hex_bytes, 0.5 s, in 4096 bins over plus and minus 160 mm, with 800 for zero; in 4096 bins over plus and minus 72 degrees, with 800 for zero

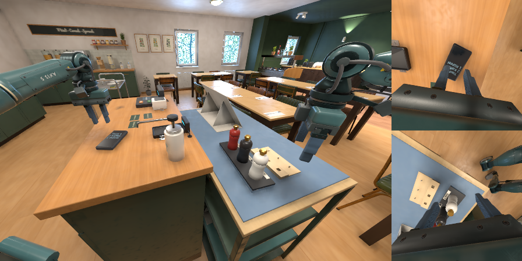R 296 221 289, 1 100 1, -46 1 -89, 85. L -386 236 481, 1 100 1, -98 1 -20, 34. Base. Camera 1309, 0 51 86, 100 0 0

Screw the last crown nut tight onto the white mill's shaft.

93E8B284E7FA8027FF32A800800800800800800B18800800800
